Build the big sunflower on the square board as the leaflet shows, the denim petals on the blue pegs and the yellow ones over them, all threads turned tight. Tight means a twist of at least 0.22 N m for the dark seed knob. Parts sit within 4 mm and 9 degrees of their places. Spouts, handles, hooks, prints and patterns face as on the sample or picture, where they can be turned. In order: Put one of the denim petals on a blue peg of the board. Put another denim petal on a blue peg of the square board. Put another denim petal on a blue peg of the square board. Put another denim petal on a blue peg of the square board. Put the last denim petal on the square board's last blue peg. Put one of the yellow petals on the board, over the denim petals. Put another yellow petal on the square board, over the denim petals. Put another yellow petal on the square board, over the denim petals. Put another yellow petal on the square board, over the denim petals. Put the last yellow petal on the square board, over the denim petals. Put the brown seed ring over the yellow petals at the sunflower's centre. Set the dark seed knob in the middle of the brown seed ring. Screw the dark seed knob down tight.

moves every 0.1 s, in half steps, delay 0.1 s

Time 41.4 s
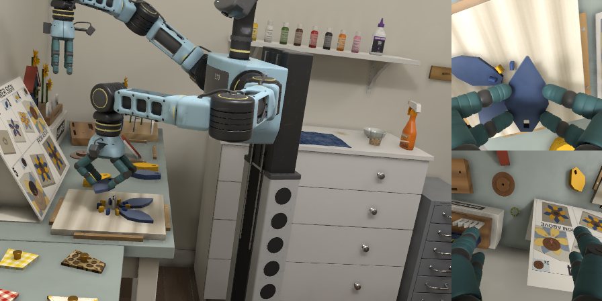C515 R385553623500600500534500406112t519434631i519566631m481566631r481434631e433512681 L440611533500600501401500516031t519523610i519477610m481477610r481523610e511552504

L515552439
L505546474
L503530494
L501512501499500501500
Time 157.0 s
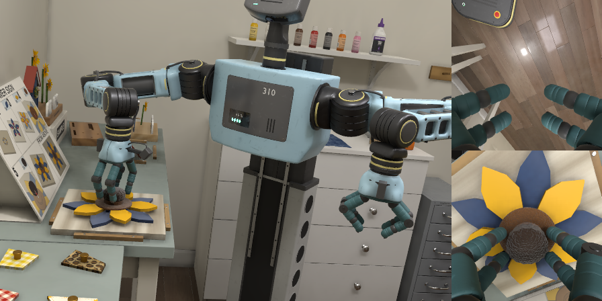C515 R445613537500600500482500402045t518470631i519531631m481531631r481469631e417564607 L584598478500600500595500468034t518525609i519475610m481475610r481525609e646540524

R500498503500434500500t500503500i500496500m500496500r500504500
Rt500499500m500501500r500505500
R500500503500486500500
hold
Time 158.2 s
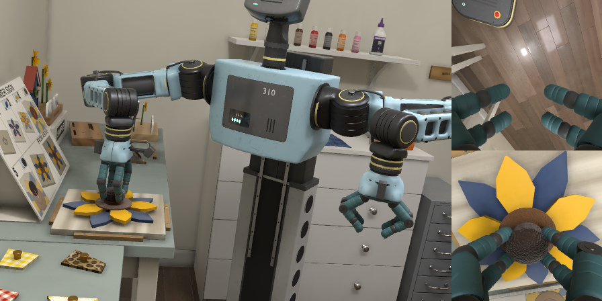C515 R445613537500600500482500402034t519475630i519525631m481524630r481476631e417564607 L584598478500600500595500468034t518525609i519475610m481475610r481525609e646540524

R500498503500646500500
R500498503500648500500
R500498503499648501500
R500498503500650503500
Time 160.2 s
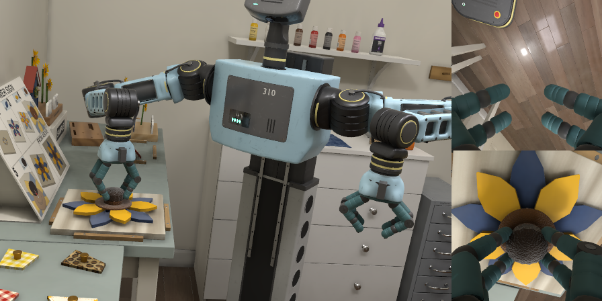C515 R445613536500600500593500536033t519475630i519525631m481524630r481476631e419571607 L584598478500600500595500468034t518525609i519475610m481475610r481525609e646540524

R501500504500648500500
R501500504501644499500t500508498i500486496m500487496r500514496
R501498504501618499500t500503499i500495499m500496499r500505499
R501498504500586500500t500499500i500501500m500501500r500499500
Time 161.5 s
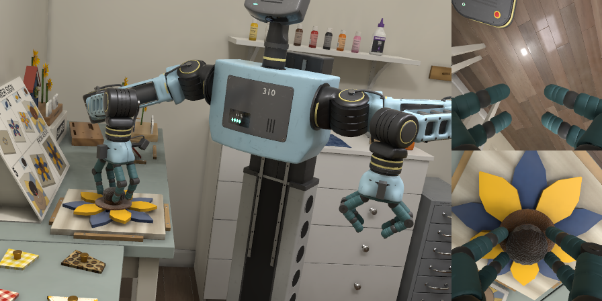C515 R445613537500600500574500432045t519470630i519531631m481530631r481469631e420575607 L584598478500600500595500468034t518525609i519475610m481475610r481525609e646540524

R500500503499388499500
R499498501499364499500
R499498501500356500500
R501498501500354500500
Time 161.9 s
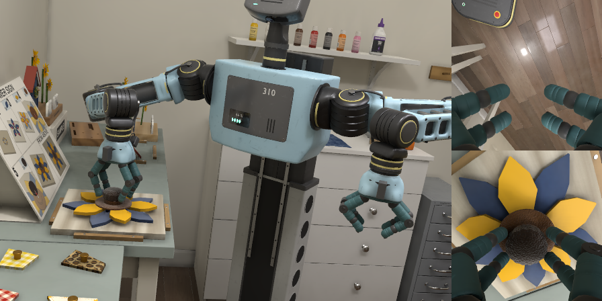C515 R445613537500600500599500485046t519469630i519531631m481531631r481469631e419573607 L584598478500600500595500468034t518525609i519475610m481475610r481525609e646540524

R501498501500352500500
R501500501500352500500
R500500503500352500500
R500500503499352499500
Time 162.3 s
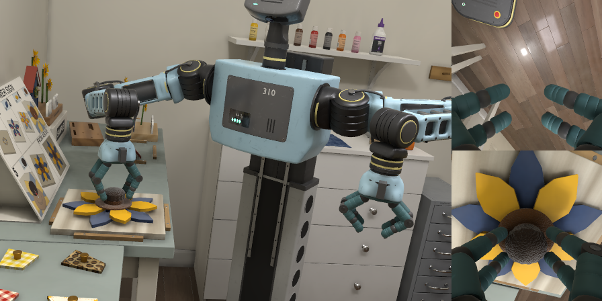C515 R445613536500600500584500554046t519469630i519531631m481531631r481469631e419572607 L584598478500600500595500468034t518525609i519475610m481475610r481525609e646540524

R500500503499352499500
R500498503499352499500
R500498503500352500500
R500498503500352500500
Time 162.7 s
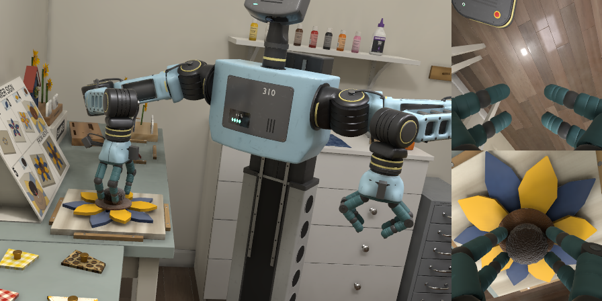C515 R445613537500600500506500600046t519469630i519531631m481531631r481469631e418569607 L584598478500600500595500468034t518525609i519475610m481475610r481525609e646540524

R500500500500352500500
R500500500499352499500
R500500500499352499500
R500498503499352499500
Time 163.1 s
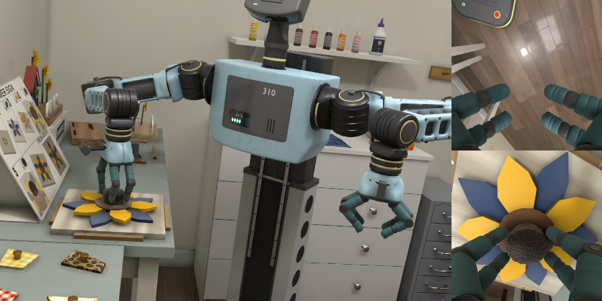C515 R445613536500600501430500572046t519469630i519531631m481531631r481469631e418568607 L584598478500600500595500468034t518525609i519475610m481475610r481525609e646540524

R500498503500352500500
R500498503500352500500
R500500503500352500500
R500500503499352499500
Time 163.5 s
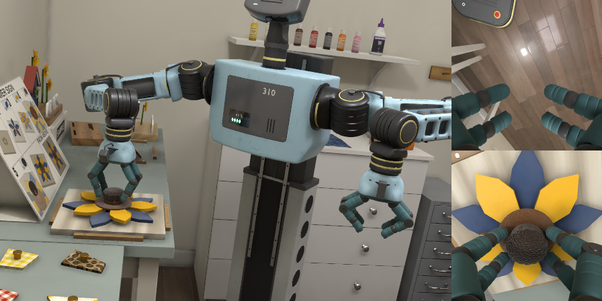C515 R445613536500600500400500496046t519469630i519531631m481531631r481469631e417567607 L584598478500600500595500468034t518525609i519475610m481475610r481525609e646540524

R500500503499352499500
R500498500499352499500
R500498500500352500500
R500500500500352500500
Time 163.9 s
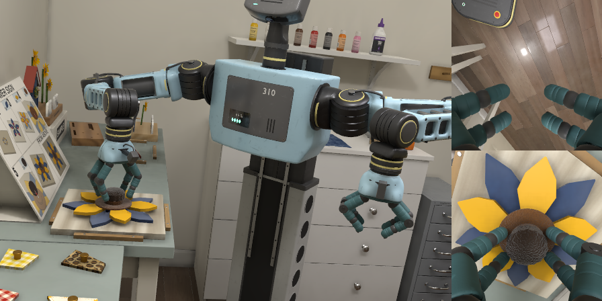C515 R445613536500600500435500424046t519469630i519531631m481531631r481469631e417566607 L584598478500600500595500468034t518525609i519475610m481475610r481525609e646540524

R500500503500368500500t500509500i500490500m500491500r500505500
R500500503500398500500
R500498503500434500500t500504500i500495500m500496500
Rt500499500r500501500
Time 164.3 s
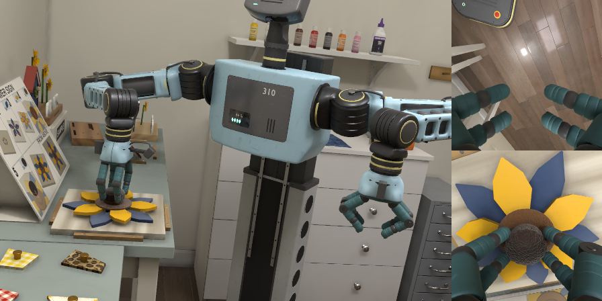C515 R445613536500600500495500400035t519474631i519526631m481526631r481471631e417565607 L584598478500600500595500468034t518525609i519475610m481475610r481525609e646540524

Rt500504499i500492498m500493499r500508499
Rt500510497i500485495m500485496r500515496
Rt500514496i500480493m500480494r500520494
Rt500509498i500487497m500488497r500513497
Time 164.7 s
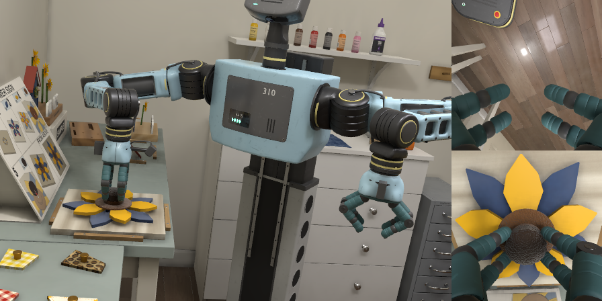C515 R445613536500600500509500400032t519475630i519524630m481524631r481473631e417565607 L584598478500600500595500468034t518525609i519475610m481475610r481525609e646540523

R500498503500506500500r500513497
R500498503500546500500i500488497
R500500503500590500500t499508498
R500500503500626500500
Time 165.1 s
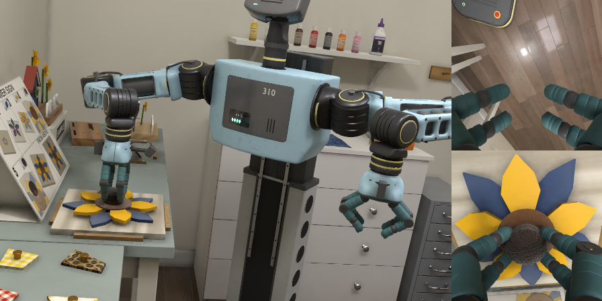C515 R445613536500600500497500400032t519475630i519524631m481524631r481473631e417565607 L584598478500600500595500468034t518525609i519475610m481475610r481525609e646540523

R500500503500642500500t499509498i500485496m500486496r500515496
R500500503500646500500t500511497i500483495m500484495r500517495
R501500501500648500500t500512497i500481494m500482494r500519495
R501500501500648500500
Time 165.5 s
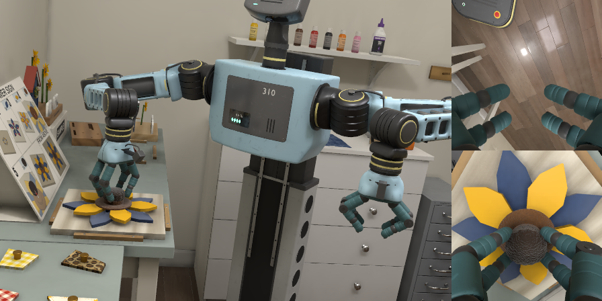C515 R445613536500600500421500438032t519476630i519524631m481524631r481474631e417566607 L584598478500600500595500468034t518525609i519475610m481475610r481525609e646540524

R501500501500648500500
R501500501500648500500
R501500501500648500500
R501500501500648500500
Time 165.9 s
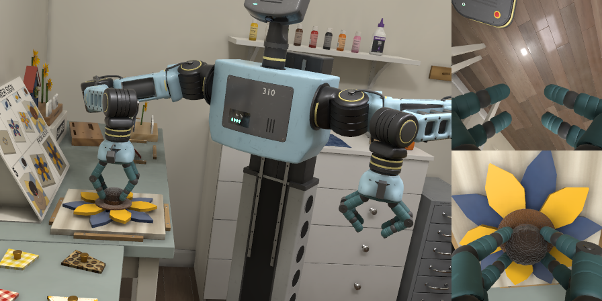C515 R445613536500600500401500517032t519476630i519524631m481524631r481474631e418568607 L584598478500600500595500468034t518525609i519475610m481475610r481525609e646540523

R501500501500648500500
R501500501500650500500
R503500500501650501500
R503500500501648501500
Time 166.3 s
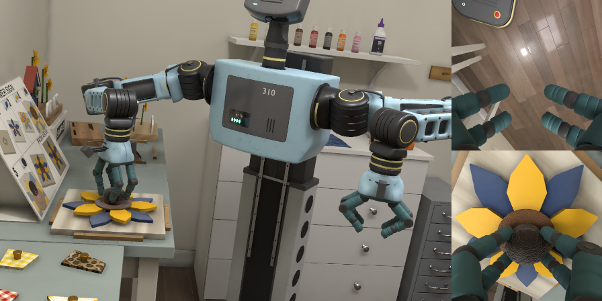C515 R445613537500600500447500585032t519476630i519524631m481524631r481474631e418570607 L584598478500600500595500468034t518525609i519475610m481475610r481525609e646540523

R503500500501648501500
R503500500499648501500
R503500500499648501500
R503500500500648500500
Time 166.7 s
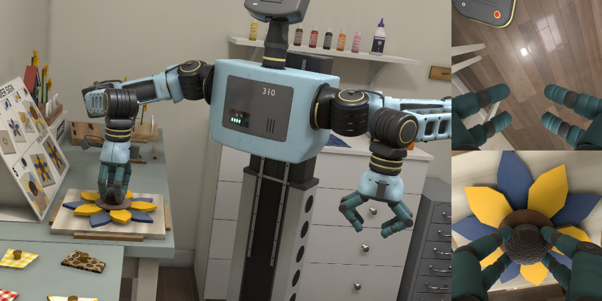C515 R445613537500600500527500596032t519476630i519524631m481524631r481474631e419572607 L584598479500600500595500468034t518525609i519475610m481475610r481525609e646540523

R503500500500648500500
R503500500500648500500e503508497
R501500499500648500500
R500500500500648500500
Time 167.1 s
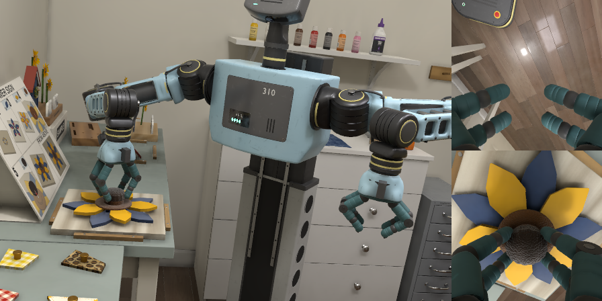C515 R445613537500600500589500545032t519476630i519524631m481524631r481474631e419573607 L584598479500600500595500468034t518525609i519475610m481475610r481525609e646540523

R500500500500648500500e500500500
R500500500500648500500
R500500500500644500500t499508498i500485496m500486496r500513496e499496499
R500500500500618500500t500503499i500495499m500495499r500505499
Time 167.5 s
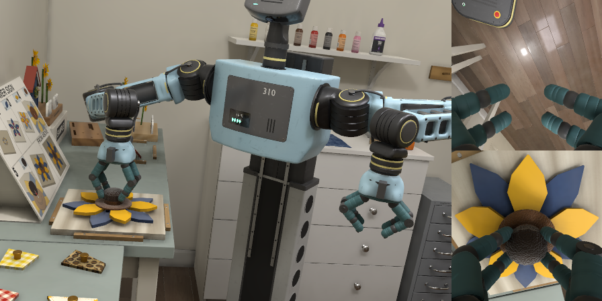C515 R445613537500600500594500465032t519476630i519524631m481524631r481474631e420574607 L584598478500600500595500468034t518525609i519475610m481475610r481525609e646540523

R500500500500586500500t500499500i500501500m500501500r500499500
R500500500500548500500t500497500i500503500m500503500r500497500
Rt500495500i500505500m500505500r500495500
R500500503500508500500t500494500i500507500m500506500r500495500
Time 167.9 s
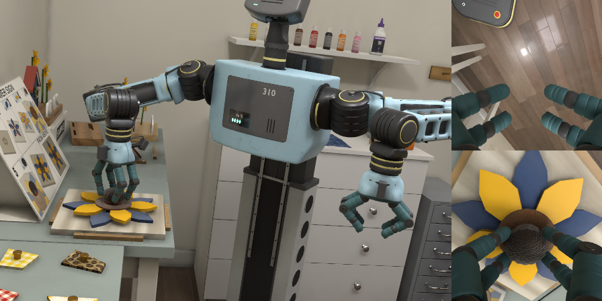C515 R445613536500600500574500433037t519473631i519527631m481526631r481472631e420574607 L584598478500600500595500468034t518525609i519475610m481475610r481525609e646540523

Rt499495500i500505500r500497500
Rt499497501i500503500m500503500
Rt500499501
R500498503500474500500
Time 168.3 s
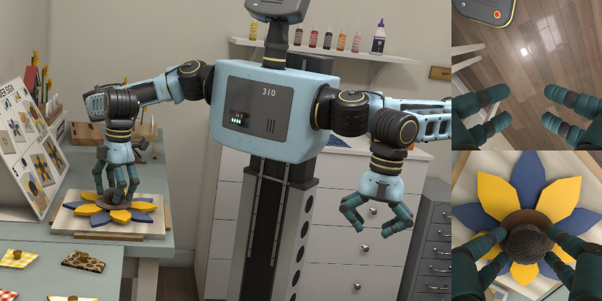C515 R445613536500600500573500432048t518468631i519532631m481531631r481469631e420574607 L584598478500600500595500468034t518525609i519475610m481475610r481525609e646540524

R499498501500430500500t500501500
R500498500500388500500
R501500501500364500500
R501498501499356499500
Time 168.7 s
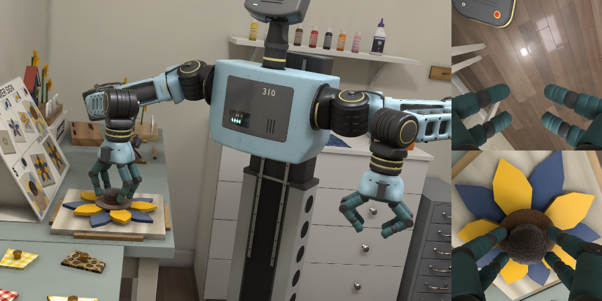C515 R445613536500600500594500465047t519468631i519532631m481531631r481469631e419573607 L584598478500600500595500468034t518525609i519475610m481475610r481525609e646540524

R500500503499352499500
R500498503500352500500
R500498503500352500500
R500498503500352500500
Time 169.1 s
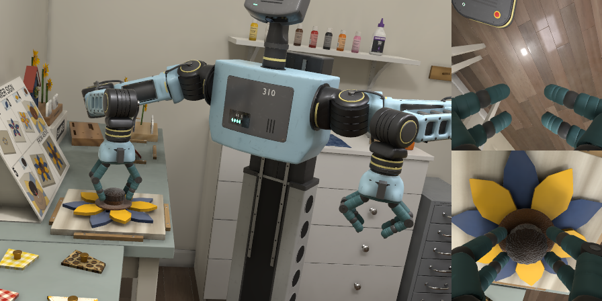C515 R445613536500600500584500554047t518468631i519532631m481531631r481469631e419571607 L584598478500600500595500468034t518525609i519475610m481475610r481525609e646540524

R499500501499352499500
R499500501499352499500
R500500503499352499500
R500498503499352501500
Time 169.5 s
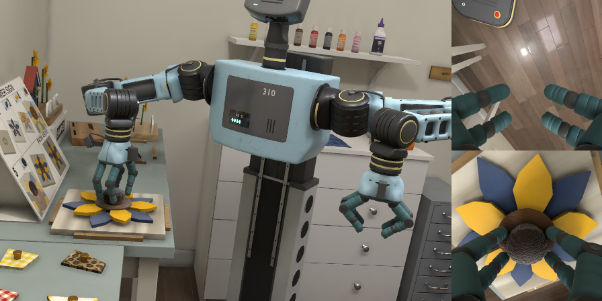C515 R445613536500600500517500599047t518468631i519532631m481531631r481469631e418569607 L584598478500600500595500468034t518525609i519475610m481475610r481525609e646540524

R501498501499352501500
R501498501500352500500
R501498501500352500500
R500498503499352499500
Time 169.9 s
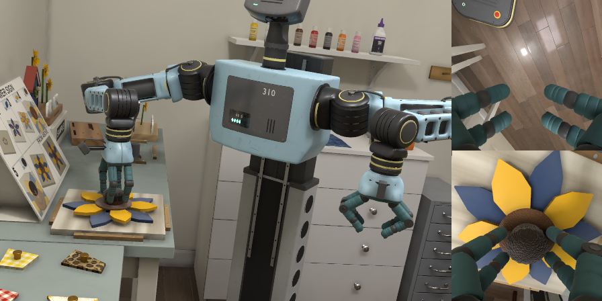C515 R445613536500600500438499579047t518468631i519532631m481531631r481469631e418568607 L584598478500600500595500468034t518525609i519475610m481475610r481525609e646540524

R500500503499352499500
R500500503499352499500
R500500503500352500500
R499498501500352500500
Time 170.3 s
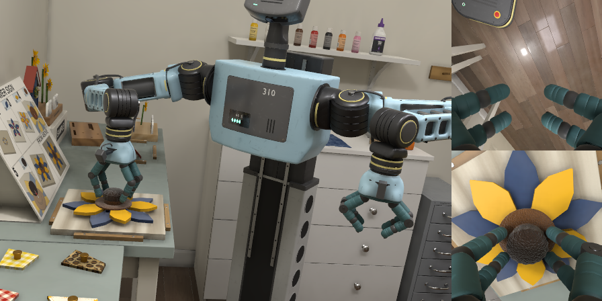C515 R445613536500600500400500507047t518468631i519532631m481531631r481469631e417567607 L584598478500600500595500468034t518525609i519475610m481475610r481525609e646540524

R499498501500352500500
R499498501500350500500
R500500503500350500500
R500500503500352500500
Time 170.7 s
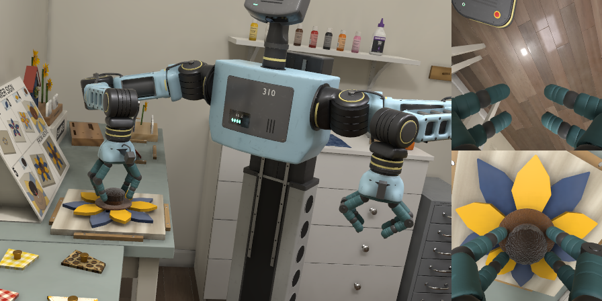C515 R445613536500600500428500430047t518468631i519532631m481531631r481469631e417566607 L584598478500600500595500468034t518525609i519475610m481475610r481525609e646540524

R500498503500352500500
R500498503500368500500t500505500i500495500m500490500r500505500
R501498501500398500500
R501500501501434499500t500505500i500495500m500495500r500505500
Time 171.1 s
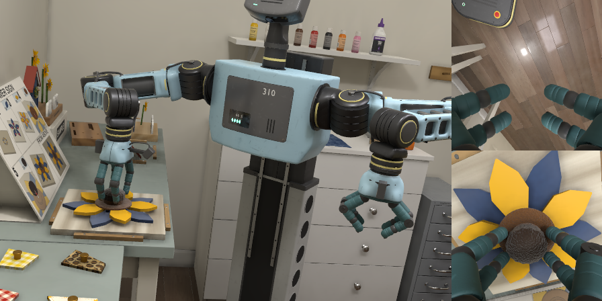C515 R445613536499600500495500400041t518472631i519529631m481526631r481471631e417565607 L584598478500600500595500468034t518525609i519475610m481475610r481525609e646540524

R501500501501466499500t500505500i500495500m500501500r500505500
Rt500501500i500495500r500501500
Rt500504499i500494499m500493499r500506499
Rt500512497i500482495m500479494r500518495
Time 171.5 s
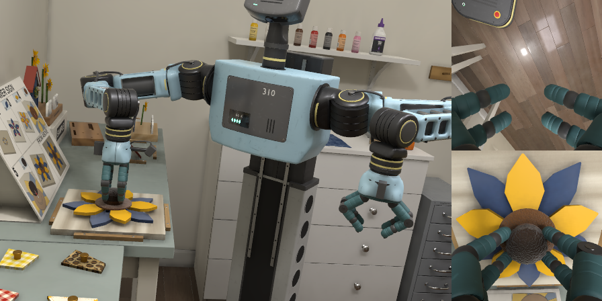C515 R445613536500600501510501401036t519474631i519526631m481527631r481473631e417564607 L584598478500600500595500468034t518525609i519475610m481475610r481525609e646540524

Rt500516495i500477492m500473491r500524492
R500498503499506501500i500478492r500524492
R500498503499540501500t500515495i500478492m500475490r500524491
R500498503500580500500m500474490r500524491
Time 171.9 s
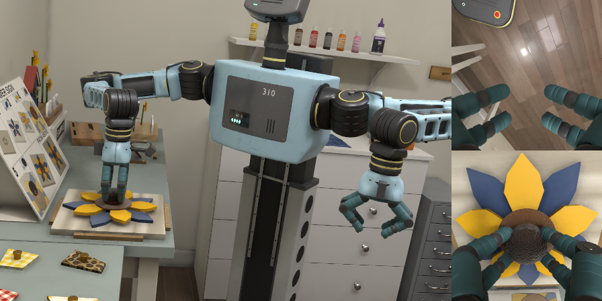C515 R445613536500600500505500400032t519476631i519524631m481524631r481475631e417565607 L584598478500600500595500468034t518525609i519475610m481475610r481525609e646540524

R500498503500612500500i500478491
R500498503500626500500t499516495i500476491m500473489r500525491
R500498503500630500500t499518494i500473489m500470487r500528489
R501498501500630500500t499519493i500471487m500467485r500531487
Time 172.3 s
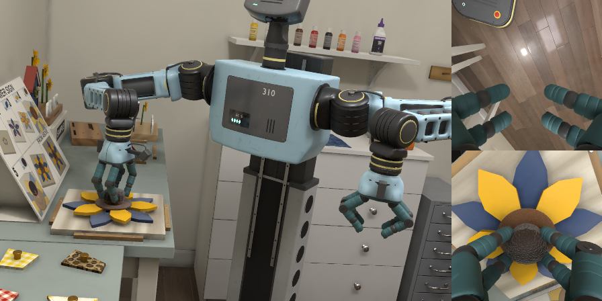C515 R445613536500600500443500418031t519476630i519524631m481524631r481475631e417566607 L584598478500600500595500468034t518525609i519475610m481475610r481525609e646540524

R501498501499630501500
R501498501499630501500
R501498501499630501500
R501498501500632500500
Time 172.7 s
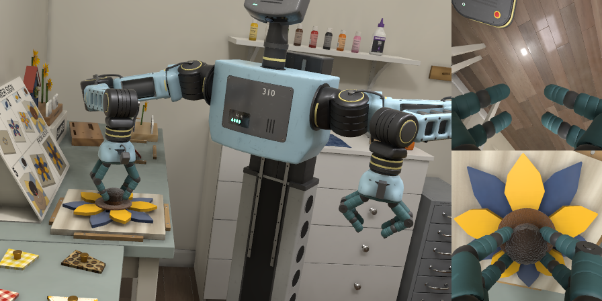C515 R445613536500600500403500477031t519476630i519523631m481524631r481476631e417567607 L584598478500600500595500468034t518525609i519475610m481475610r481525609e646540524

R501498501500632500500
R501498501500632500500
R501498501499630501500
R501498501499626501500
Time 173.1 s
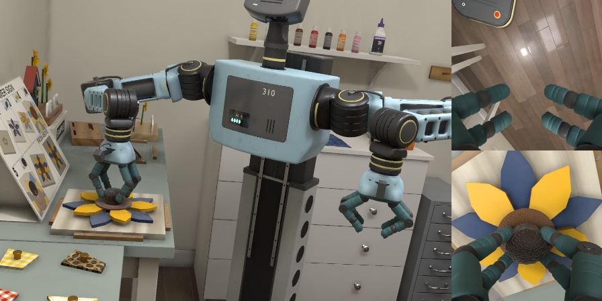C515 R445613536500600501408500540031t519476630i519523631m481524631r481476631e418568607 L584598478500600500595500468034t518525609i519475610m481475610r481525609e646540524

R501498501499612501500
R501498501500594500500
R501498501500580500500
R501498501500572500500
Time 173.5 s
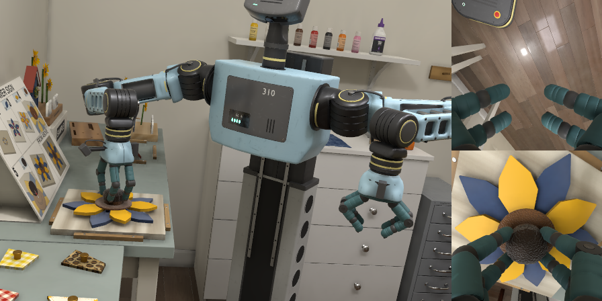C515 R445613536500600500453500588031t519476630i519523631m481524631r481476631e418570607 L584598478500600500595500468034t518525609i519475610m481475610r481525609e646540524

R501498501500570500500e501498496
R501498501500570500500
R501498501500570500500
R501498501501572501500
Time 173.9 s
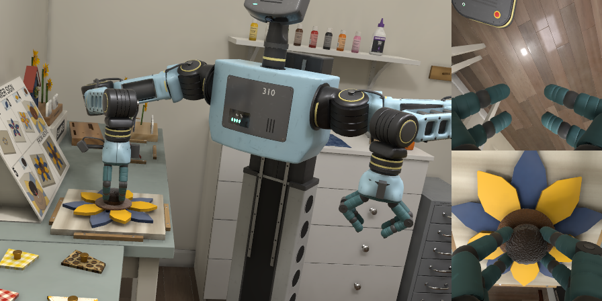C515 R445613536501600500491500600031t519476630i519523631m481524631r481476631e418570607 L584598478500600500595500468034t518525609i519475610m481475610r481525609e646540524

R501498501501572501500
R501498501501570501500
R501498501500570500500
R501498501499570501500
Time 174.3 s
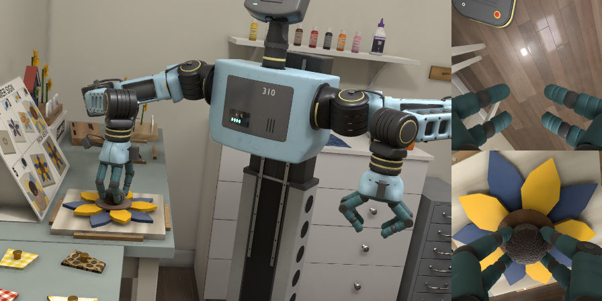C515 R445613536500600500530500595031t519476630i519523631m481524631r481476631e419571607 L584598478500600500595500468034t518525609i519475610m481475610r481525609e646540524

R501498501500572500500
R501498501500572500500
R500498500500572500500
R500498500501570501500
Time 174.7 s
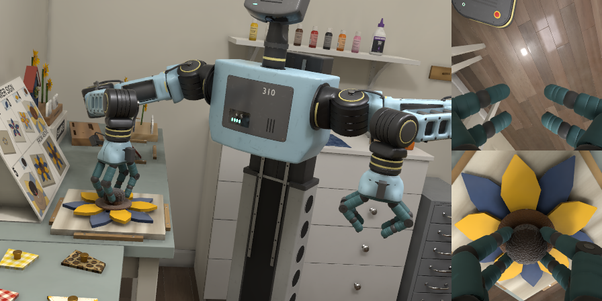C515 R445613536501600500565500576031t519476630i519523631m481524631r481476631e419572607 L584598478500600500595500468034t518525609i519475610m481475610r481525609e646540524

R500498500501570501500
R501498501501568501500
R500498503500558500500
R500498503500544500500
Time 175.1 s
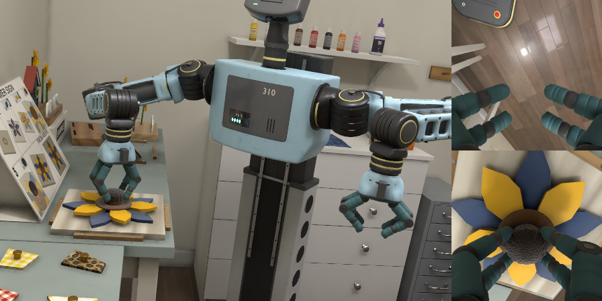C515 R445613536500600500588500547031t519476630i519523631m481524631r481476631e419573607 L584598478500600500595500468034t518525609i519475610m481475610r481525609e646540523

R500500503500490500500i501471487m501467484r501531486
hold
hold
Rt499518494i501471487m501468485r501531486
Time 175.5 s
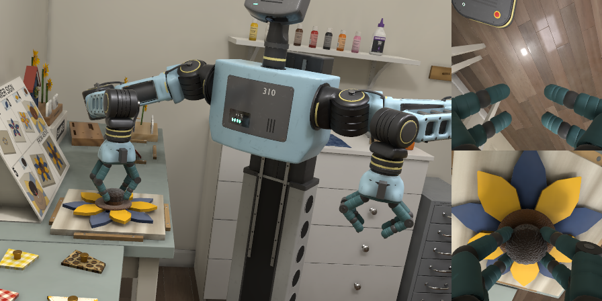C515 R445613536500600500587500550031t519477630i519523631m481523631r481476631e419573607 L584598478500600500595500468034t518525609i519475610m481475610r481525609e646540524

hold
Rt499512497i501480493m501478492r501521493
Rt500503500i500495499m500495499r500505499
Rt500498500i500502500m500502500r500498500
Rt500498500i500502500m500502500r500498500
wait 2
R500498503t499492500i500509500m500509500r500492500
R500494503t499486500i500514500m500514500r500487500
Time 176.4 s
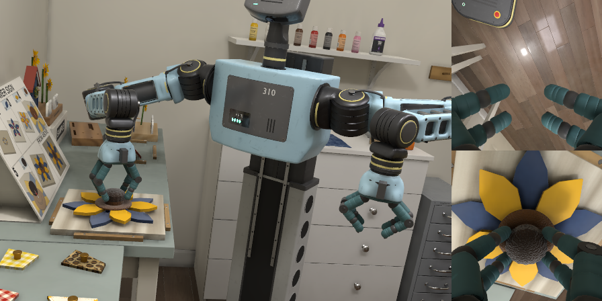C515 R445613536500600500586500551037t520474631i519526631m481527631r481473631e419573607 L584598478500600500595500468034t518525609i519475610m481475610r481525609e646540523

R500482503t499486500m500514500r500486500
R500462500t499494500i500507500m500507500r500493500
R500440500i500502500m500501500r500499500
R500418500
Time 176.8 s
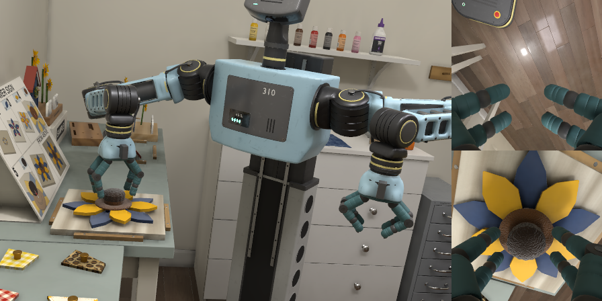C515 R445608536500600500586500551062t518461631i519539631m481539631r481461631e419571606 L584598478500600500595500468034t518525609i519475610m481475610r481525609e646540523

R501406501
R500406503
R500418503
R500436503
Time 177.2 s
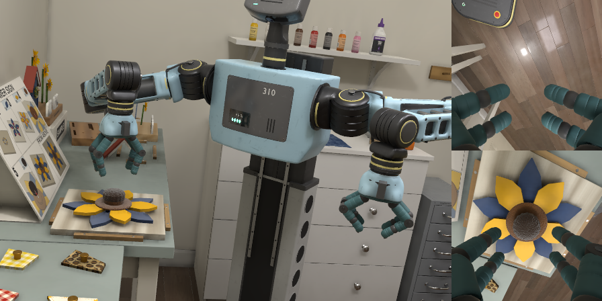C515 R445594536500600500586500551061t518461631i519539631m481538631r481462631e418567602 L584598478500600500595500468034t518525609i519475610m481475610r481525609e646540523

R500456503
R500476503
hold
hold
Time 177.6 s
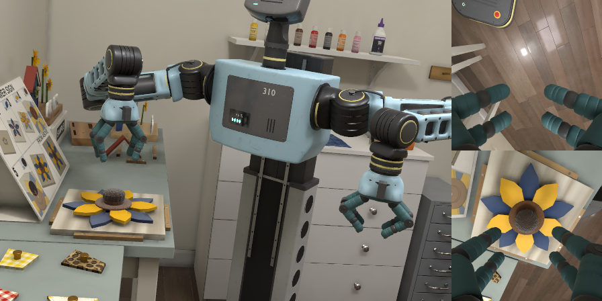C515 R445588536500600500586500551061t518461631i519539631m481538631r481462631e418565600 L584598478500600500595500468034t518525609i519475610m481475610r481525609e646540524

hold
hold
hold
hold
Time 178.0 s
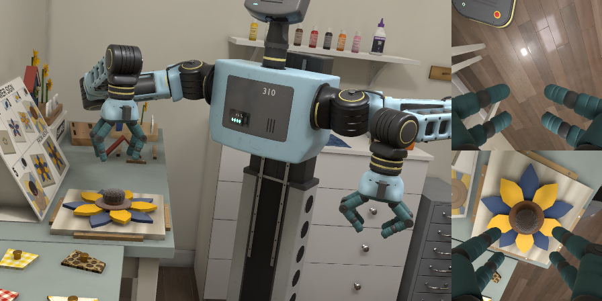C515 R445588536500600500586500551061t518461631i519539631m481538631r481462631e418565600 L584598478500600500595500468034t518525609i519475610m481475610r481525609e646540524

hold
hold
hold
hold
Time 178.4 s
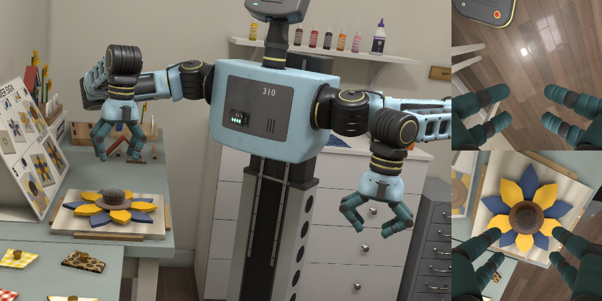C515 R445588536500600500586500551061t518461631i519539631m481538631r481462631e418565600 L584598478500600500595500468034t518525609i519475610m481475610r481525609e646540524

done
